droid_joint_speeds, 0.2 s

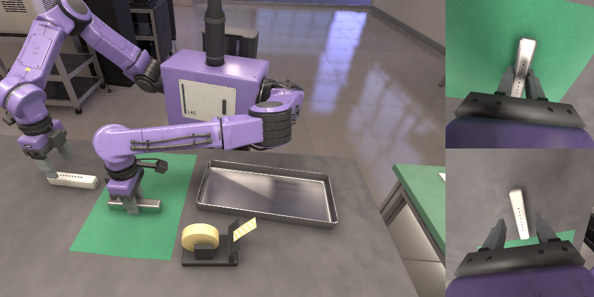R joints 158 34 19 101 115 83 78, 492 -292 78, 0 0 -100, -98 -20 0, 60. L joints 108 5 78 75 78 103 140, 503 -57 21, 0 0 -100, 97 25 0, 28. Torso joints 628. Base. Camera 817 289 566, -72 -24 -65, -33 94 1

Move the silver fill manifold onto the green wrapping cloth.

[0.00, 0.00, 0.00, 0.00, 0.00, 0.00, 0.00, 0.36, -0.01, 0.00, 0.00, 0.00, 0.00, -0.01, 0.00, 0.59, 0.000, 0.000, 0.000, 0.00]
